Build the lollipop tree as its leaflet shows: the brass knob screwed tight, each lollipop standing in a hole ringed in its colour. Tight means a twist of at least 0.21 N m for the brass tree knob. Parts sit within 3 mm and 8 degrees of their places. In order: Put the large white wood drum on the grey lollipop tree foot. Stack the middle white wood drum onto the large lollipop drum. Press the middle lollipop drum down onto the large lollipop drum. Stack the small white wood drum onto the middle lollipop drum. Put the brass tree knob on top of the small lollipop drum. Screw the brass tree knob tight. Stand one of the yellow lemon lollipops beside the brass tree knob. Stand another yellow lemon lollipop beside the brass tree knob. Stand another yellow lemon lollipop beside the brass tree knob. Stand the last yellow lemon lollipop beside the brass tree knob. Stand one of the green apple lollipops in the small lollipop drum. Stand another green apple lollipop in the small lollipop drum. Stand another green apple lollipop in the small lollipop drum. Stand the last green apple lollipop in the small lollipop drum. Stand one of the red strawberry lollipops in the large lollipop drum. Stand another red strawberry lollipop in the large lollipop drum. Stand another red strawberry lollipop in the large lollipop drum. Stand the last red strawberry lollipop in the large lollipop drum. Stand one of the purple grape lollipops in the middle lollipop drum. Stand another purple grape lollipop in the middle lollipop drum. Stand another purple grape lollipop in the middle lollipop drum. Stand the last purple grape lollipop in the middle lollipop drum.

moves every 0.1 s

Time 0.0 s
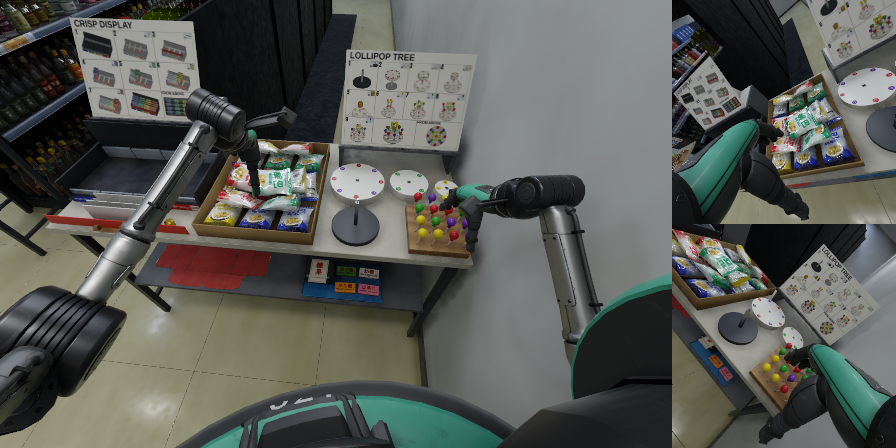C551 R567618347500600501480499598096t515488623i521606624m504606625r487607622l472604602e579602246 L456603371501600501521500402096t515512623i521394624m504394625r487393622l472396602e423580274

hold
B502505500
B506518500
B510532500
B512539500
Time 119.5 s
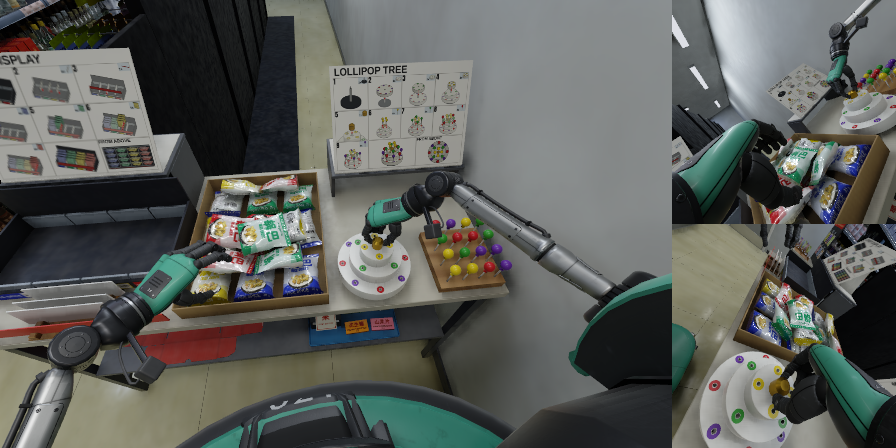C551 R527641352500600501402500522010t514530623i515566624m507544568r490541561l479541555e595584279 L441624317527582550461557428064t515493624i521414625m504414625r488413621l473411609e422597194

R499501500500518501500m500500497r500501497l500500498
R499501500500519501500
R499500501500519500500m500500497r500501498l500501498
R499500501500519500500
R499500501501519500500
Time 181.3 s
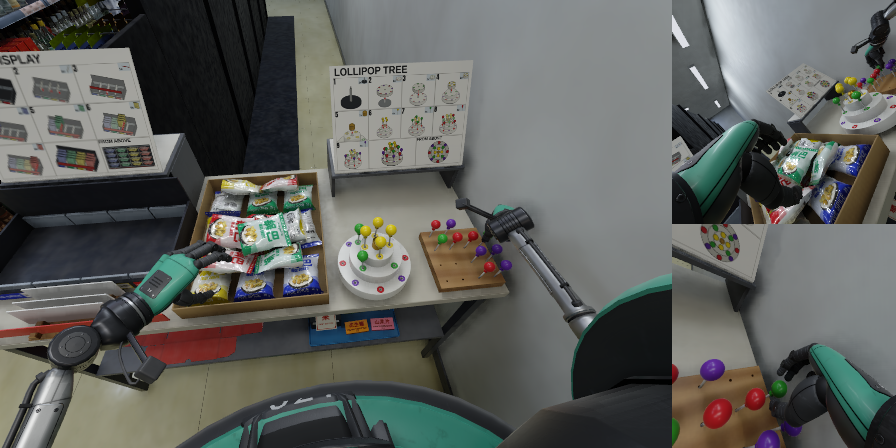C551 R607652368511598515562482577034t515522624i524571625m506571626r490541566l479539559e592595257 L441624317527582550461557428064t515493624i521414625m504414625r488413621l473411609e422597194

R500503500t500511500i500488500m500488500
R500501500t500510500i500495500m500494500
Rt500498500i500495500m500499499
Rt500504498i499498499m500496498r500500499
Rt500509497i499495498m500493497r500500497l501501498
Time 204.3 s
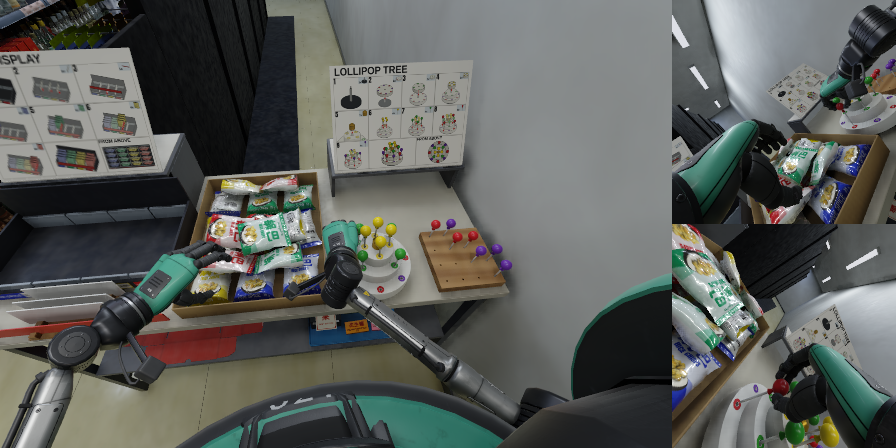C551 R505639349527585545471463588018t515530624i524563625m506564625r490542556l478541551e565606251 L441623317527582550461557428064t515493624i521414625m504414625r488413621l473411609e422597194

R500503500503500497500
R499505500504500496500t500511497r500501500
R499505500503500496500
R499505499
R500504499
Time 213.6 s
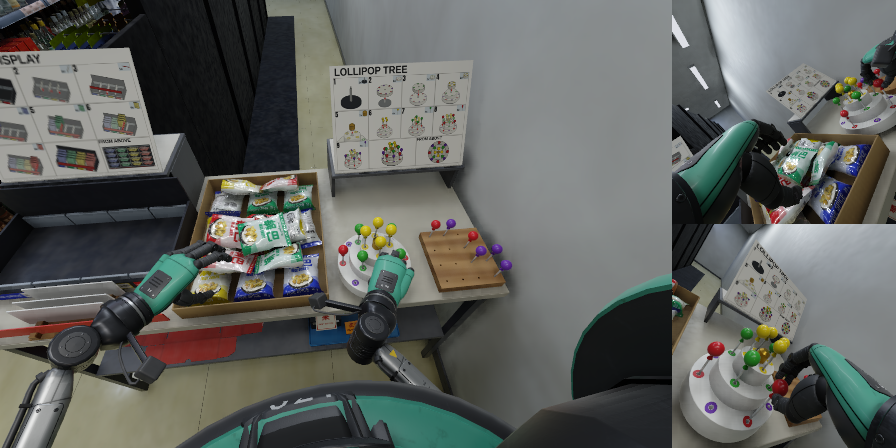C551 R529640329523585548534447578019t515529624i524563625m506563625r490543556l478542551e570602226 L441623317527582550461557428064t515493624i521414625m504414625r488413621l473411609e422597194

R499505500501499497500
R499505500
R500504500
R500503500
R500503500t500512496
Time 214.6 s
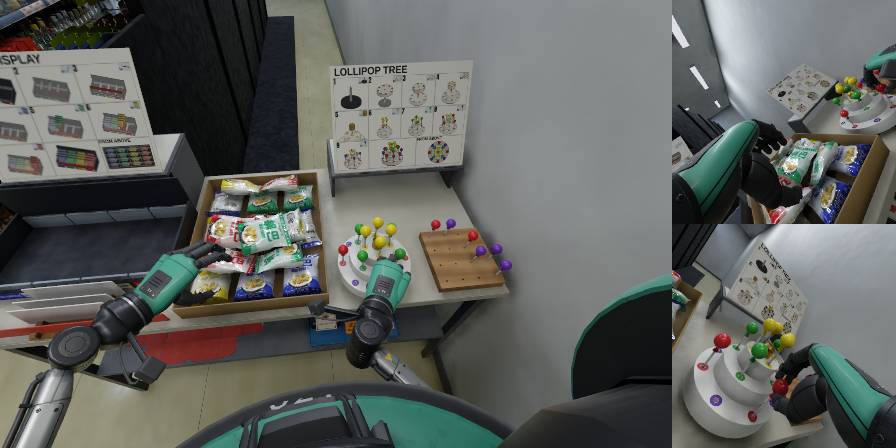C551 R529644330525584549532446578019t515529623i524563625m506564625r490543556l478542551e569603227 L441623317527582550461557428064t515493624i521414625m504414625r488413621l473411609e422597194

R500505500
R500506500
R500506500t500508498i499496499m500496499
R500504500t500502500i500499500m500499500
R500502500t500499500i500501500m500501500
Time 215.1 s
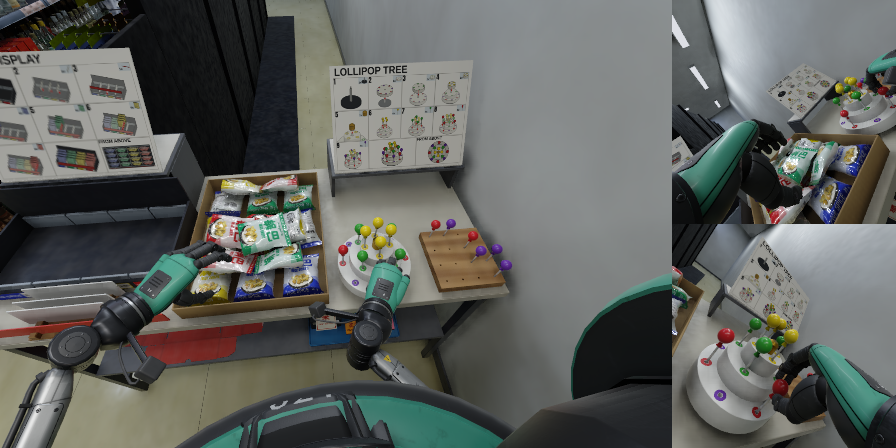C551 R529647330525584549532446578020t515529624i524564625m506564625r490543556l478542551e569603227 L441623317527582550461557428064t515493624i521414625m504414625r488413621l473411609e422597194

Rt500499500i500501500m500501500
Rt500498500i500502500m500502500
Rt500498500i500503500m500502500
Rt500496500i500504500m500504500
Rt500498500i500504500m500504500r500499502l500499501
Rt500498500i500503500r501497503l501497503
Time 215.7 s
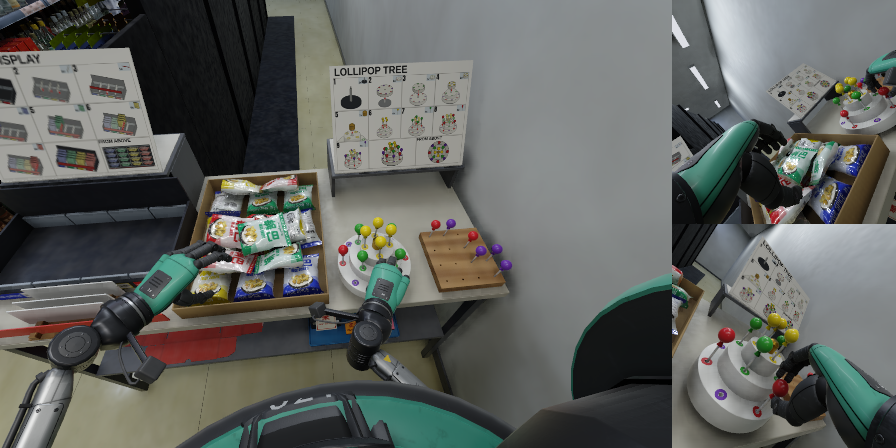C551 R529647330525584549532446578029t514525624i524569625m506569625r490542556l478541551e569603227 L441624317527582550461557428064t515493624i521414625m504414625r488413621l473411609e422597194

R500497500t500498501i500503500m500503500r500498506l501498505
R500488500r500499504
R502479500r500500503l500500502
R510471500t501499500r500500502l500500502
R521469500499501500500r500500502
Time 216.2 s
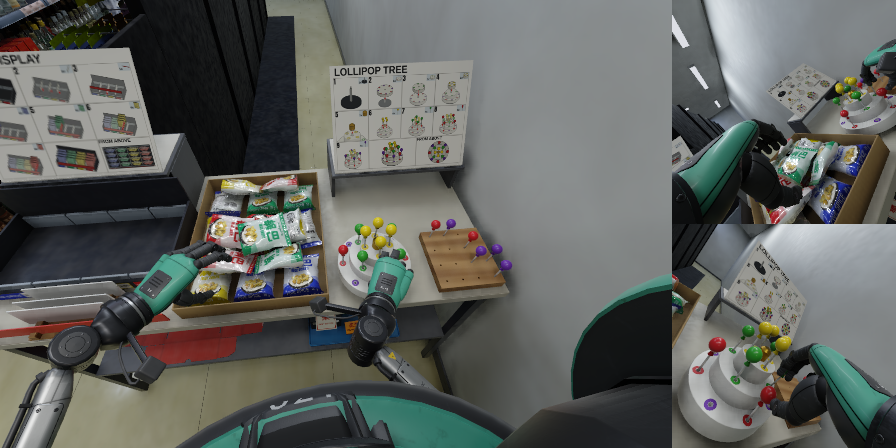C551 R530640330524584549532446578034t514522625i524572625m506572625r490540562l478539556e571602226 L441624317527582550461557428064t515493624i521414625m504414625r488413621l473411609e422597194

R534480501494502502500r500500502e521492494
R544494503489503504500r500500502l501500502e523491497
R549503507488503504500r500500502e524491500
R549506512490503504500r500500502e523492504
R546507518489503504500l500500501e519495512
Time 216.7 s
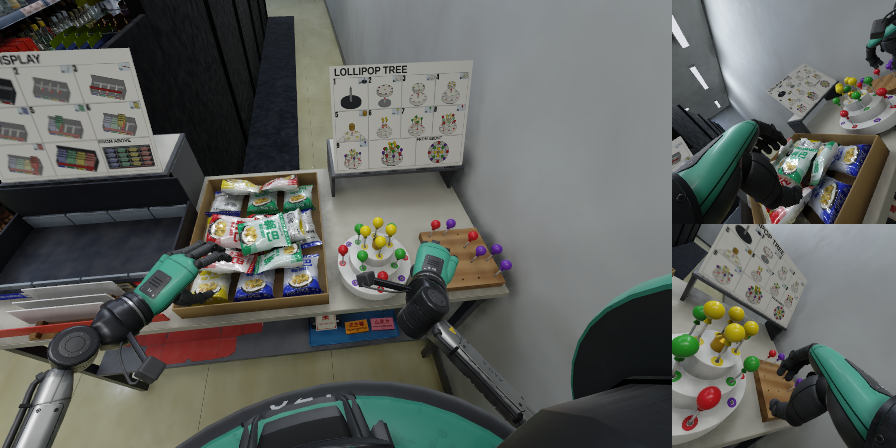C551 R552636332521592534538461584035t515522624i524572625m506572625r490540565l479539559e582598225 L441623317527582550461557428064t515493624i521414625m504414625r488413621l473411609e422597194

R541506523488504504500e514499520
R538506528487504505500
R537507532487504505500
R538507535487503505500
R538508537487503504500
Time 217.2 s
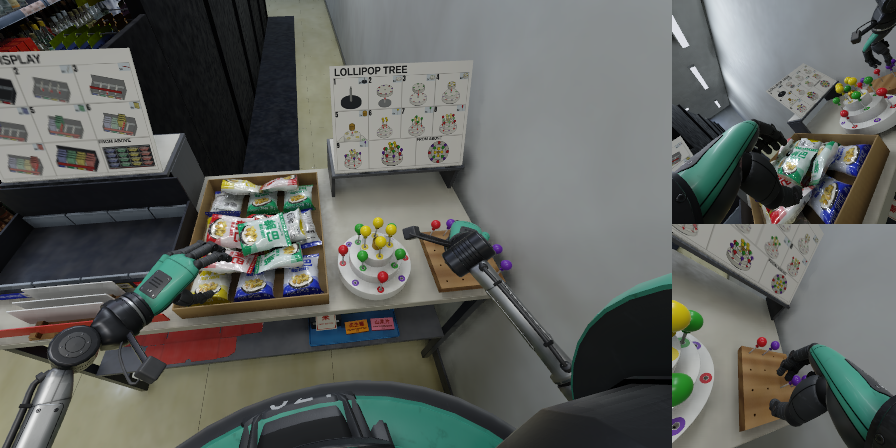C551 R573640346514599510546484587035t515522624i524572625m506572625r490540566l479539559e588598240 L441624317527582550461557428064t515493624i521414625m504414625r488413621l473411609e422597194

R539508537487504504500
R539508536488504505500e506493546
R537507534489503505500
R533506531490502503500
R524505523493502502500
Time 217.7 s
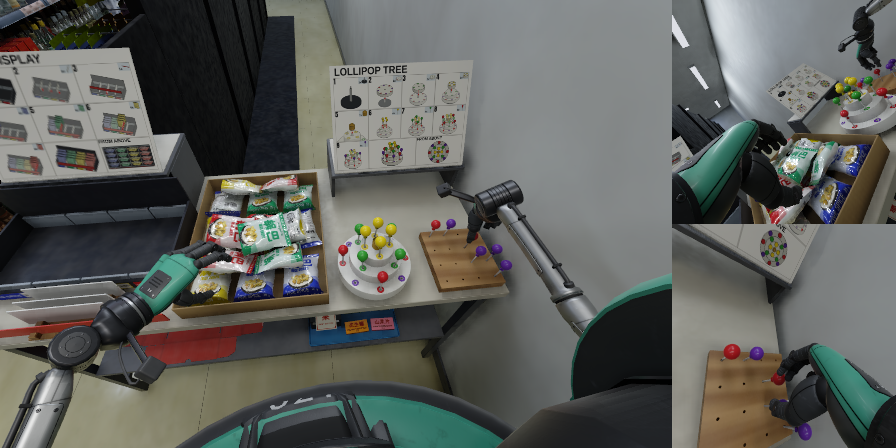C551 R592645363506599488551508585035t515522624i524572625m506572625r490540566l479539559e590594263 L441623317527582550461557428064t515493624i521414625m504414625r488413621l473411609e422597194

R515504514496502502500
R507503506498501501500
R502501502
hold
hold
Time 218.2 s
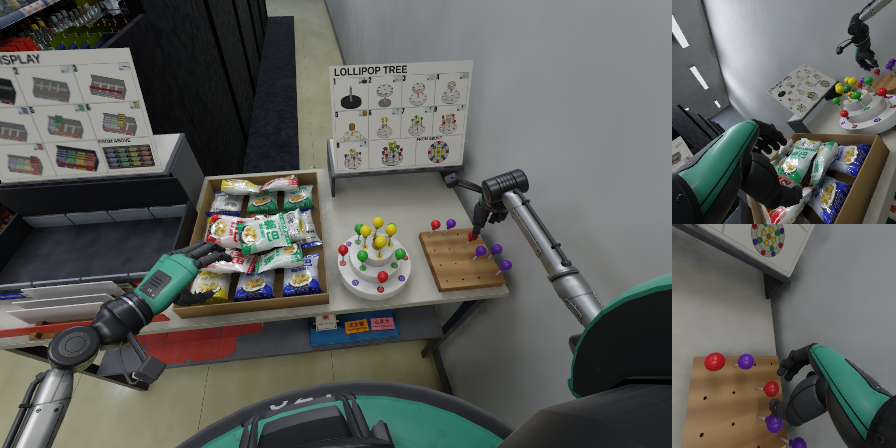C551 R596646367503599483553513584035t515522624i524572625m506572625r490540566l479539559e589593269 L441623317527582550461557428064t515493624i521414625m504414625r488413621l473411609e422597194

R500502500
R500508499
R500515499
R500516499
R500511500t500503500i500497500m501497500
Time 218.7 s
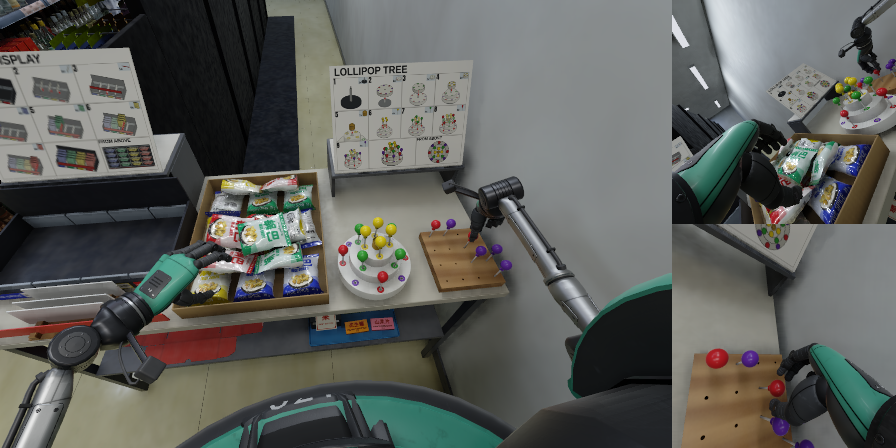C551 R596651367503599483553513584035t515522624i524572625m506572625r490540566l479539559e588594269 L441623317527582550461557428064t515493624i521414625m504414625r488413621l473411609e422597194

R500507500t500509500i500492500m501491500
R500504500t500507500m500493500
Rt500505499i499497499m500497499r500500499
Rt501510498i499496499m499496498r500500497l500500498
Rt501514496i499495498m500494497l501500497
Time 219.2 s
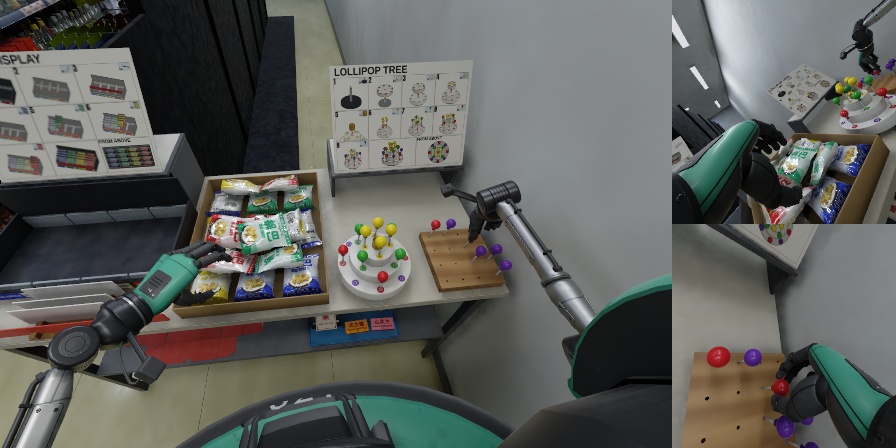C551 R596653367504599483553512584021t515529624i523565625m506566625r490540565l479539559e587594269 L441623317527582550461557428064t515493624i521414625m504414625r488413621l473411609e422597194

Rr500500497
R500498500i499493498m500492497r500500497l501501497
R500489500r500500497
R499479500r500500497l500500498
R492473501i499494499m500493498r500500497l500500498
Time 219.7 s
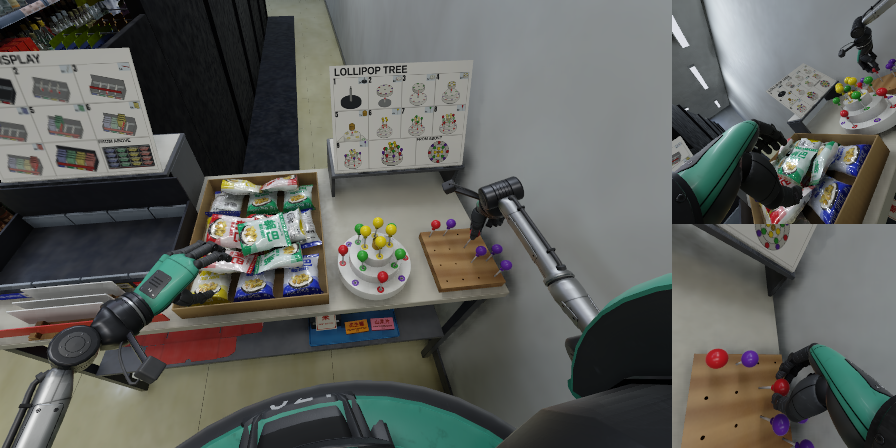C551 R596649367504599483553512584019t515530624i524563625m506565625r490540560l479540555e588593269 L441623317527582550461557428064t515493624i521414625m504414625r488413621l473411609e422597194

R482472502500502500500
R467479504500504500500r500501498l500501498
R454488505499505500500
R448492505499505500500
R448492505500505500500r500501499l500501499
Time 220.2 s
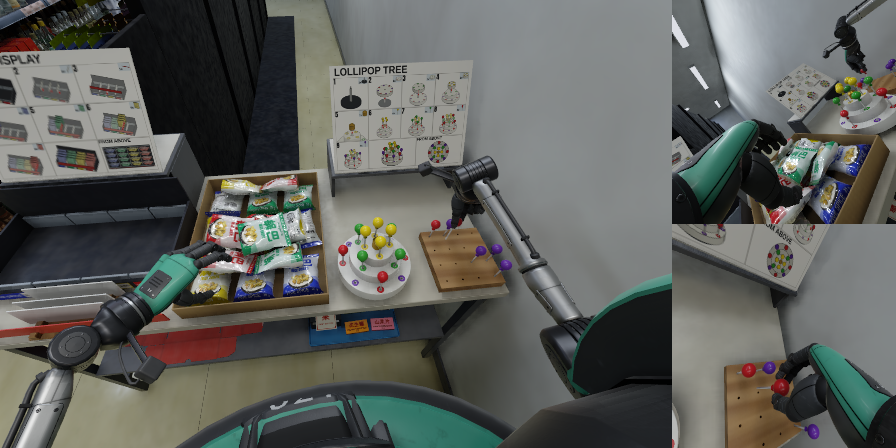C551 R578640369502599483558512580019t515530624i523563625m507565625r490541558l479541552e581595273 L441623317527582550461557428064t515493624i521414625m504414625r488413621l473411609e422597194

R448493505500505500500
R448493505500505500500
R449492505499505500500r499501499
R449492505499505500500e470496518
R448492505500505500500e469495518
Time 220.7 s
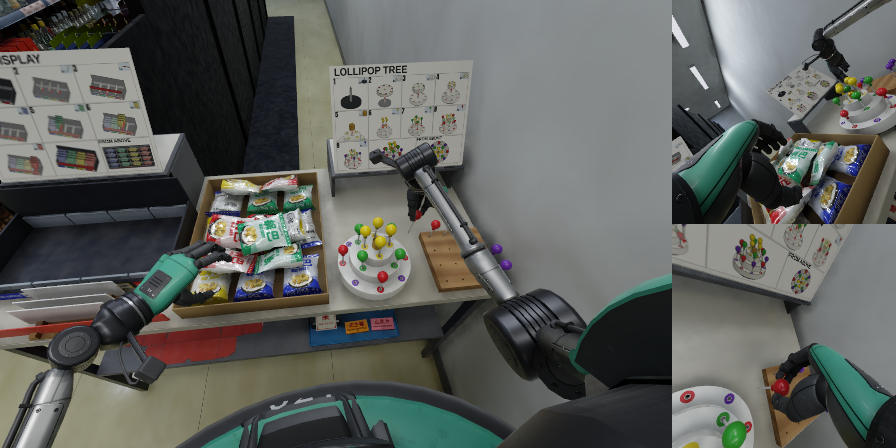C551 R551636371500598482565513574019t515530624i523563625m507565625r490542556l478541551e565596282 L441623317527582550461557428064t515493624i521414625m504414625r488413621l473411609e422597194

R448492505500505500500e472492519
R451493504500505500500e480487522
R457494504500505500500e484485521
R469497503500504500500e484489514
R479500502e486494508
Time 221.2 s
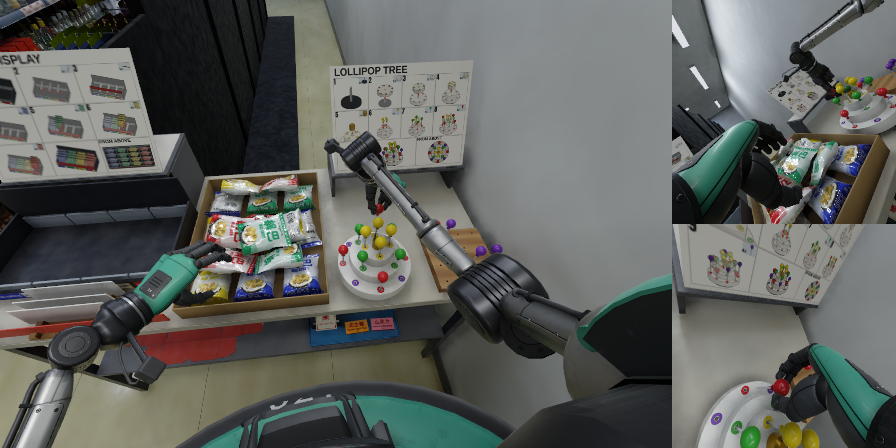C551 R527633374499598482572513568019t515530624i523563625m507565625r490542556l478541551e554590291 L441624317527582550461557428064t515493624i521414625m504414625r488413621l473411609e422597194

R490500501
R497500500
hold
hold
R500500500500501500500
hold
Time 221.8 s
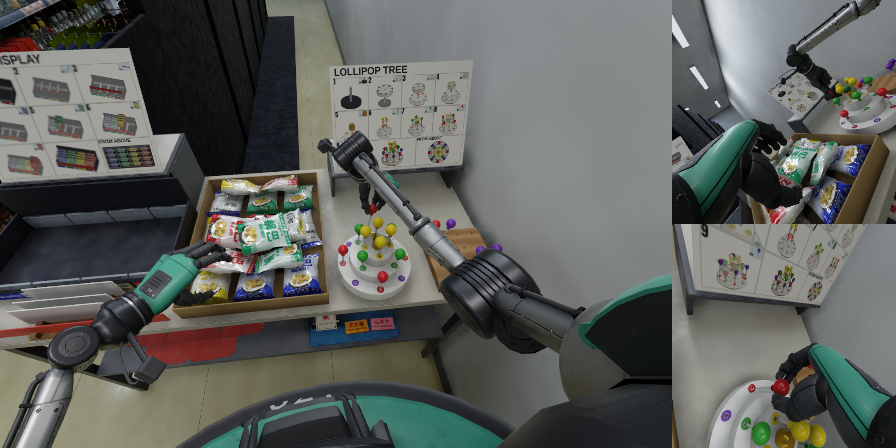C551 R524633374499598482572513568019t515530624i523563625m507565625r490542556l478541551e552589292 L441624317527582550461557428064t515493624i521414625m504414625r488413621l473411609e422597194

R500500500
hold
R500502500t499512497i499494498r500501499
R500505500499500499500
R500506500499499498500
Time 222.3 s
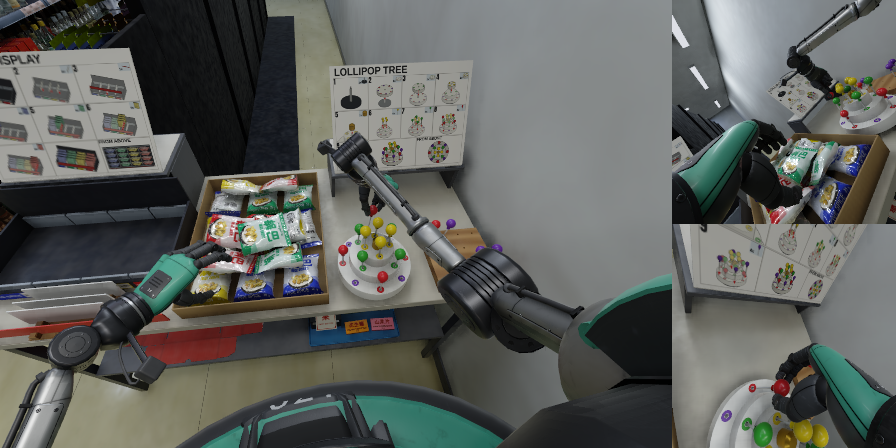C551 R524635374500598481573513567019t514530624i523563625m507565625r490543556l478541551e551589292 L441624317527582550461557428064t515493624i521414625m504414625r488413621l473411609e422597194

R500505500500499498500
R499505500500500498500t502513497
R499506500499500498500
R500505501499500498500
R500505500
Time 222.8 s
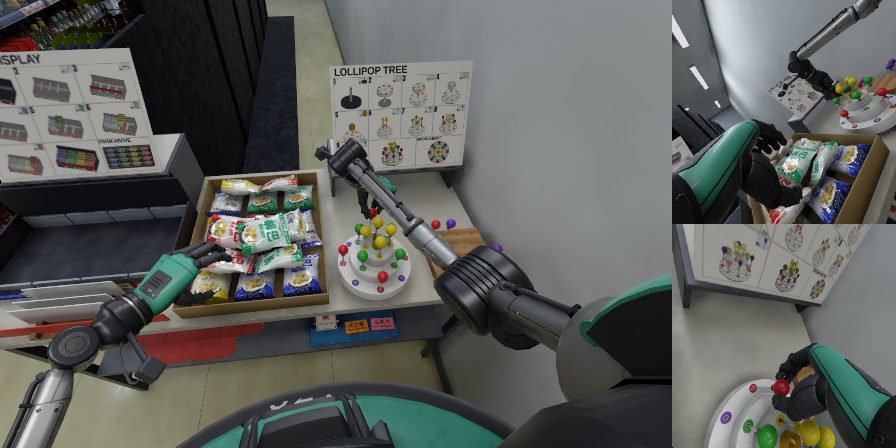C551 R524638374504598480573511568019t514530624i523563625m507565625r490543556l478541551e550589293 L441624317527582550461557428064t515493624i521414625m504414625r488413621l473411609e422597194

R500506500
R500506499500500499500
R500506500
R499505500
R500505500
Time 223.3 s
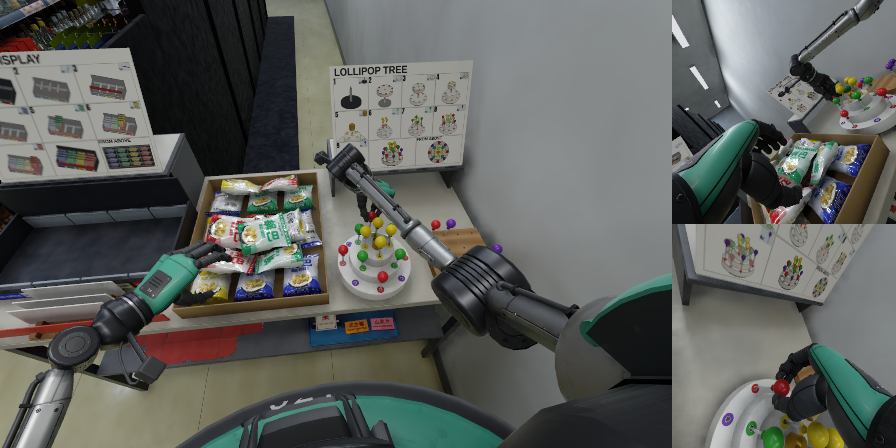C551 R524641374504598480573510568019t514530624i523563625m507565625r490543556l478541551e549589293 L441624317527582550461557428064t515493624i521414625m504414625r488413621l473411609e422597194

R500505500
R500504500
R500503500
R500503500
R500503500t503513496
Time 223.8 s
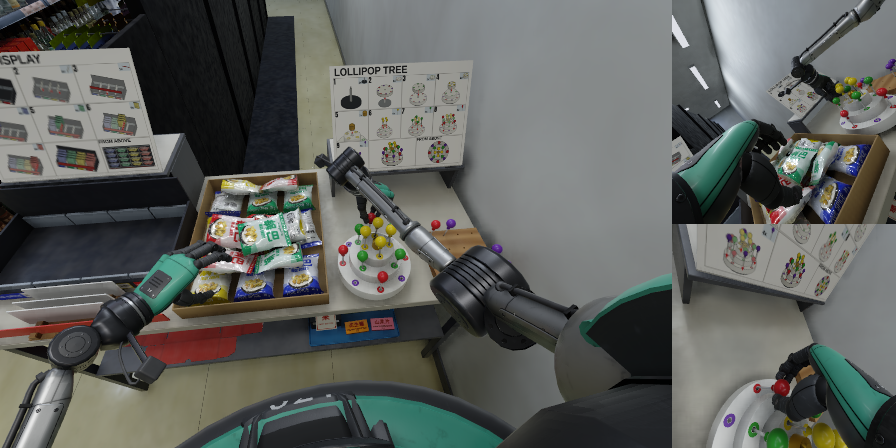C551 R524643374504598481573510568019t514530624i523563625m507565625r490543556l478541551e548589293 L441624317527582550461557428064t515493624i521414625m504414625r488413621l473411609e422597194

R500500500
hold
R501500500
hold
hold
hold
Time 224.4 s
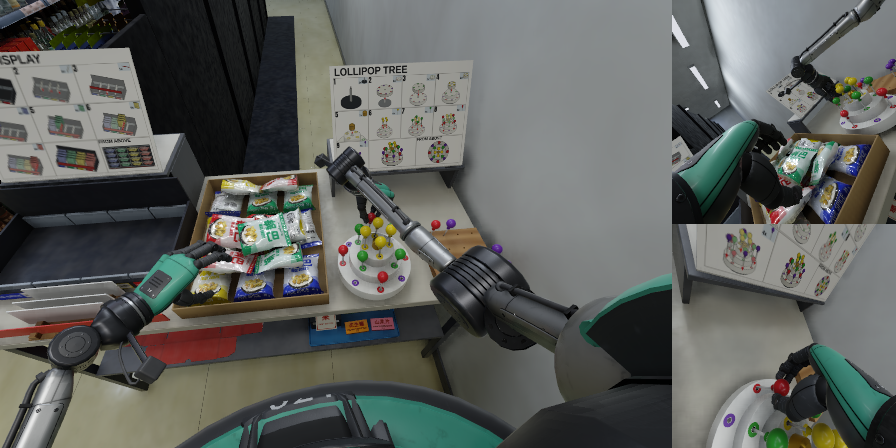C551 R524642374504598480573510568019t515530624i523563625m507565625r490543556l478541551e548589293 L441624317527582550461557428064t515493624i521414625m504414625r488413621l473411609e422597194

Rt501510497i499496498m499495498
R500498500t501508498i500497499m499496499
R500496500499500499500
R500497500498500499500
R500499500497500499500i499496499
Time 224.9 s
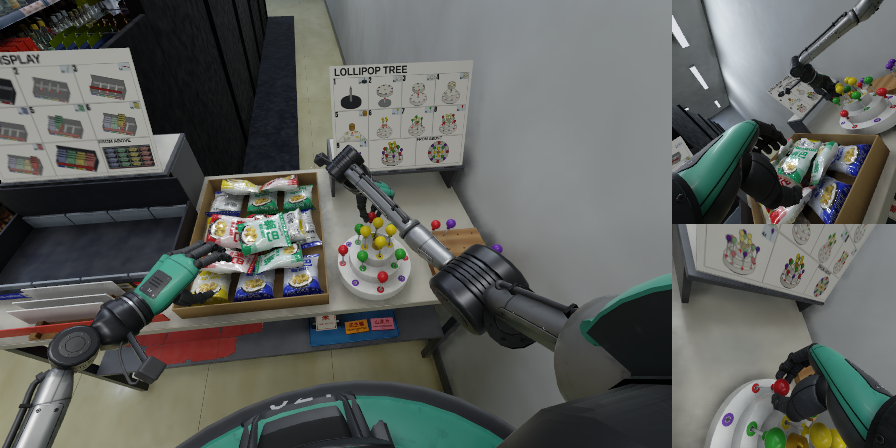C551 R524642374505598479573511568019t515530624i524564625m506565625r490543556l478541551e548588293 L441624317527582550461557428064t515493624i521414625m504414625r488413621l473411609e422597194

R500501500
R500502500
R500503500
R500503499
R500502500
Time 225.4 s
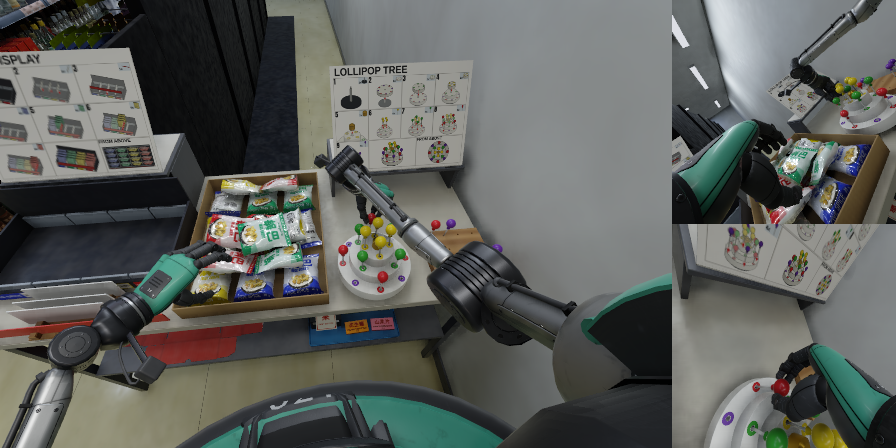C551 R524643374506597477573511567019t515530624i524564625m506565625r490543556l478541551e547588294 L441624317527582550461557428064t515493624i521414625m504414625r488413621l473411609e422597194

R500503500
R500504500
R500505500
R500505500
R500505500
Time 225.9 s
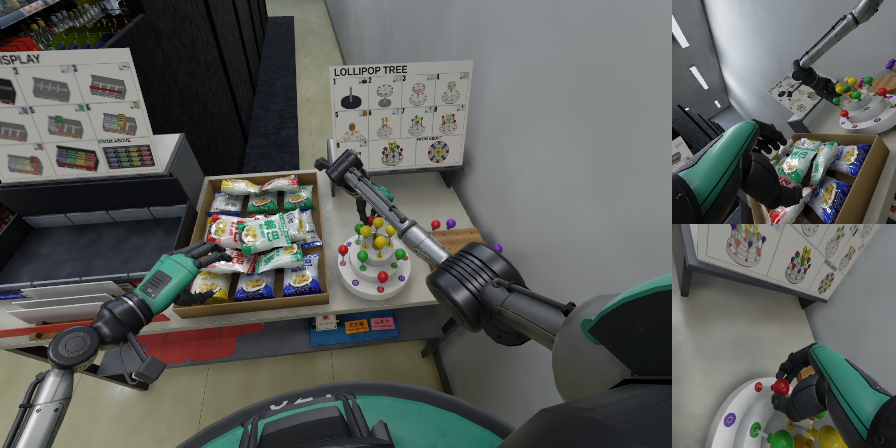C551 R524645374506597477573511567019t515530624i524564625m506565625r490543556l478541551e547588294 L441624317527582550461557428064t515493624i521414625m504414625r488413621l473411609e422597194

R500505500t500508498
R500505500t500504499i500498499m500498499
R500503500t500499500i500501500m500501500
hold
R500500500t500498500i500502500m500502500
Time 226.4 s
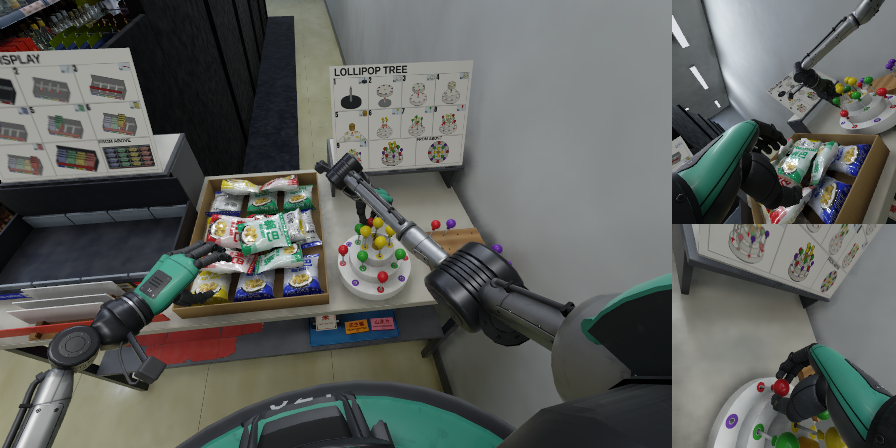C551 R524647374506597477573511567022t515529624i524565625m506566625r490543556l478541551e546588294 L441624317527582550461557428064t515493624i521414625m504414625r488413621l473411609e422597194

Rt500498500i500502500m500502500
Rt500497500i500504500m500503500
Rt500496500m500504500r500499502l500499502
Rt500496500r500499504l501497503
Ri500502501r500497505l501498505
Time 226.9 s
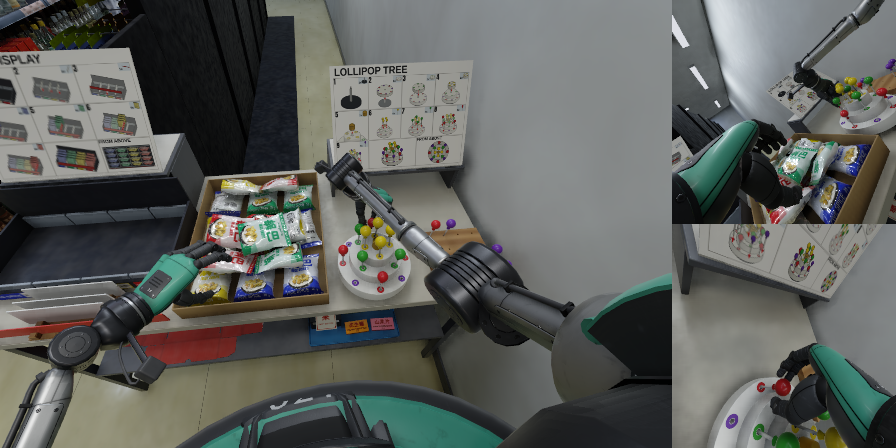C551 R524647374506597477573511567031t515524624i524569625m506571625r490542558l478540553e546588294 L441624317527582550461557428064t515493624i521414625m504414625r488413621l473411609e422597194

Rr500499506l500499503
Rr500500504l500500502
R500494499t500499500i500501500r500501503l500500502
R501484500r500500502
R507477501t500499500r500500502l501500502
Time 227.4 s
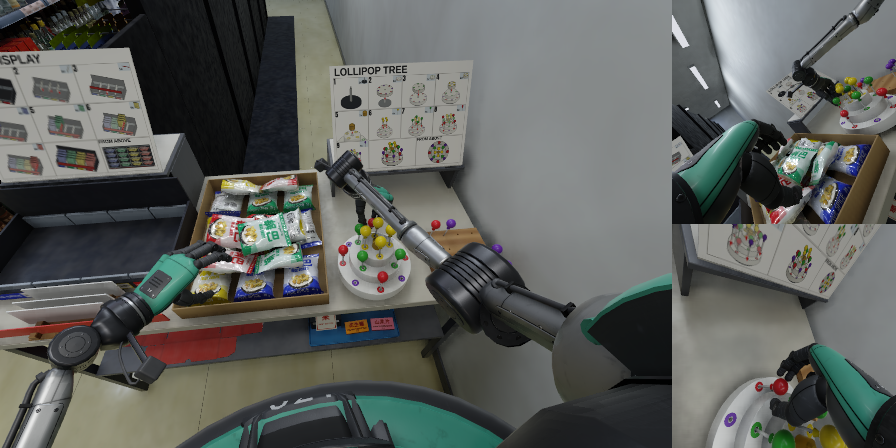C551 R524644374506597477573511567033t515523624i524571626m506571625r490541564l478539557e547588294 L441624317527582550461557428064t515493624i521414625m504414625r488413621l473411609e422597194

R516474501l501500502
R521481501501496501500r500499501
R519491500503490502500
R523500500504486502500
R531503501504484503500
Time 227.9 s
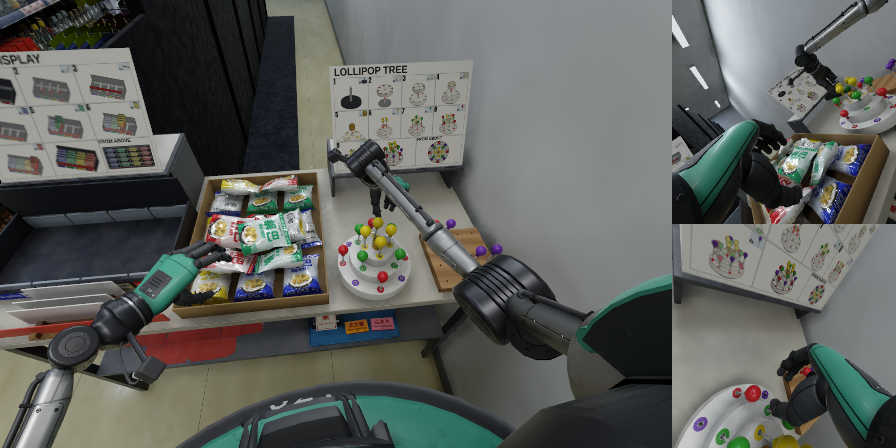C551 R534637374506598482564510576034t515522624i524571626m506571625r490540566l479539559e558591290 L441624317527582550461557428064t515493624i521414625m504414625r488413621l473411609e422597194

R539504501505484504500
R542504501505484504500
R544505502505484503500e545499479
R544504502505484503500e544495479
R543504502505484504500e541493479
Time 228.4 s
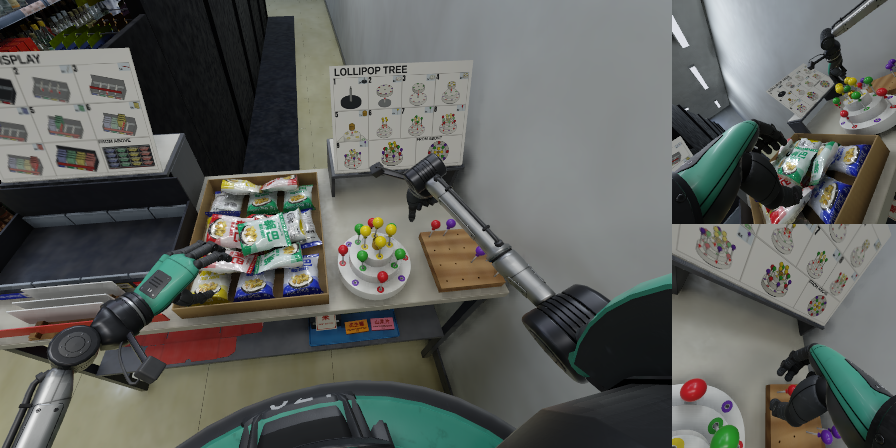C551 R556639376505600492538505592034t515522624i524571626m506571625r490540566l479539559e581592279 L441623317527582550461557428064t515493624i521414625m504414625r488413621l473411609e422597194

R541504501505484504500e537490480
R535505501505486503500
R526506501504489503500
R517510501503494502500
R509514501501498501500
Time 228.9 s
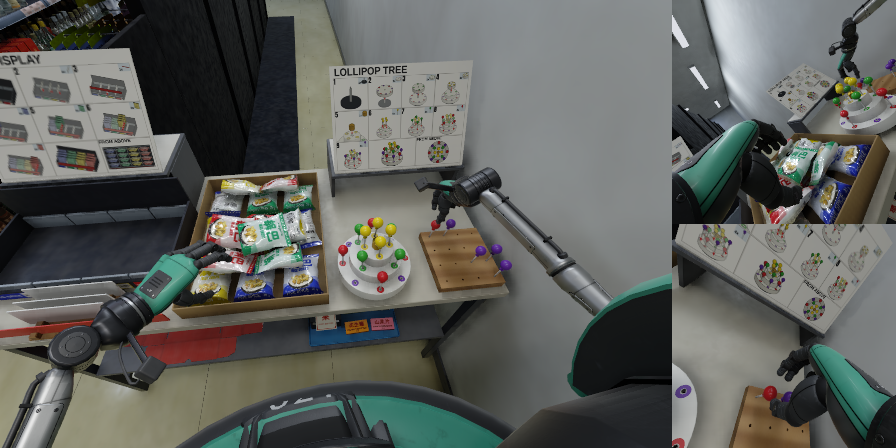C551 R571642377500600501517499599034t515522624i524571626m506571625r490540566l479539559e594588271 L441624317527582550461557428064t515493624i521414625m504414625r488413621l473411609e422597194

R504513500
R501507500500500500500
hold
hold
hold
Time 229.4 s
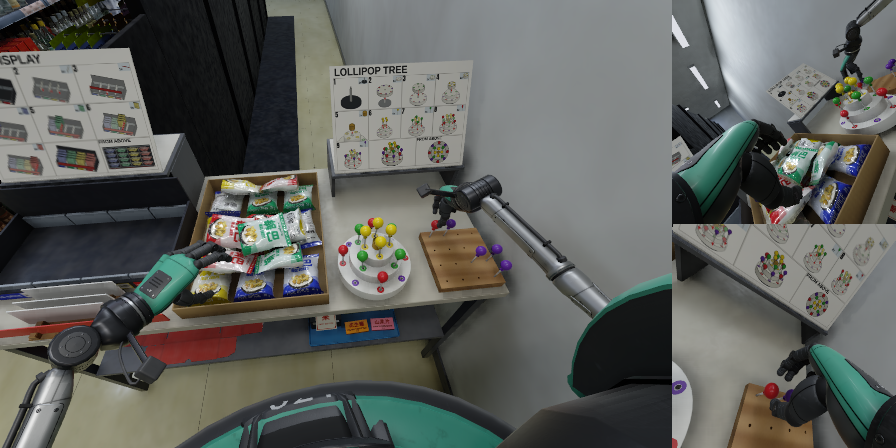C551 R573646377500600501516499599034t515522624i524571626m506571625r490540566l479539559e594589271 L441624317527582550461557428064t515493624i521414625m504414625r488413621l473411609e422597194

R499508500
R499515500
R500516500
R501511500t500502500i500497500m501497500
R500507500t500508500i500491500m501491500
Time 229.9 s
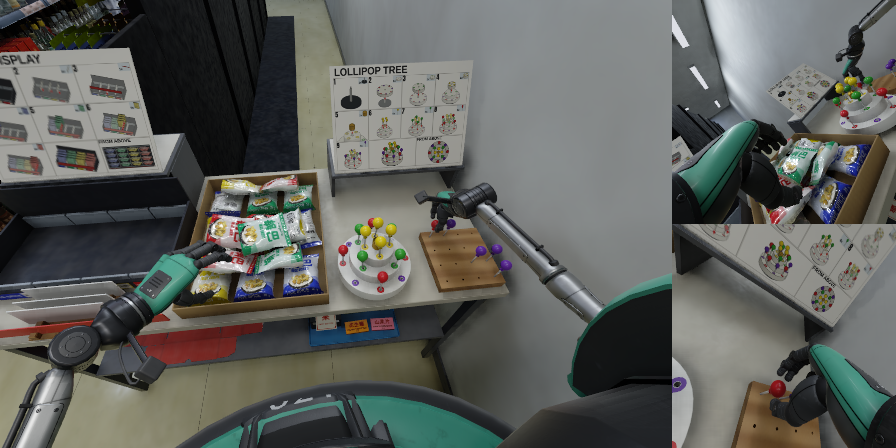C551 R573652377500600501516499599033t515522624i524571626m506571625r490540566l479539559e592590271 L441624317527582550461557428064t515493624i521414625m504414625r488413621l473411609e422597194

R500504500t500512500i500488500m500489500
Rt500503499i500498499m500498499
Rt501507498i499497498m500497498r500501499l500500499
R500501499t501512496i499496498m500495497r500500497l500500497
Rt501513497i499494499l501500497
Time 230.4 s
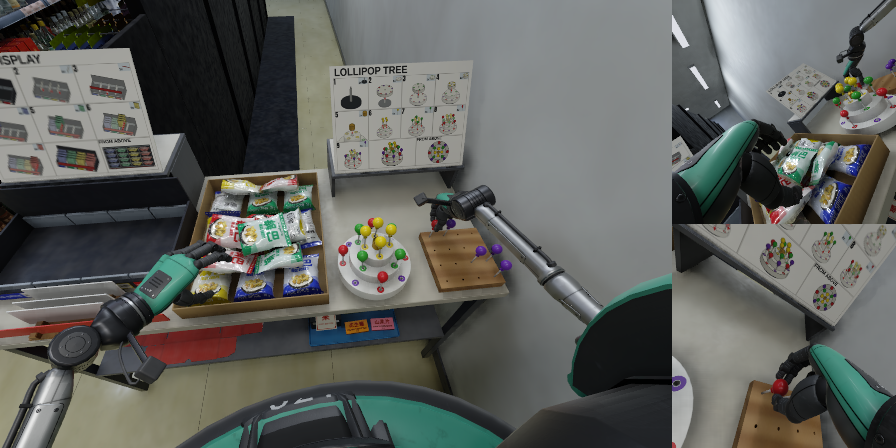C551 R573653377500600501516499599019t515530624i524564625m507564625r490540565l479539558e592590271 L441624317527582550461557428064t515493624i521414625m504414625r488413621l473411609e422597194

R500498500m499494498r500500497
R500489500i499493498r500500497l501501498
R499479498t501512497m500493498l501500498
R495473489m500493498r500500497l500500498
R490474479l500500498
